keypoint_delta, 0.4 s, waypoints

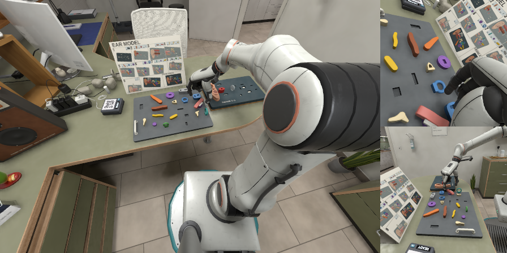R 52 508 547, 3 100 -3, -82 4 57, 59, tips 24 14 174, 20 126 176, 9 61 105, -14 57 94, -30 56 84. Camera 602, 0 83 56, 100 0 0

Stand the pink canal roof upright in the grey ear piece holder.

R500500500533498477467502523t498471502i501523500m500500500r500500500l500500500
